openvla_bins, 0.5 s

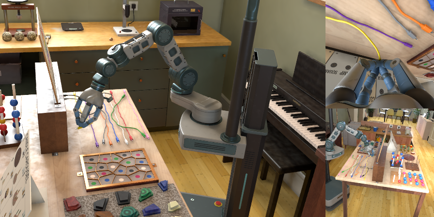R -353 61 1694, -42 90 10, 3 12 -99, 0, tips 0 -10 160, 12 0 159, 0 8 158, -10 0 158. Base. Camera 925, 7 -89 -45

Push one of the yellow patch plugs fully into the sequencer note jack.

121 124 126 123 190 158 0 128 124 130 133 128 132 128 133 131 124 128 132 128 128 128
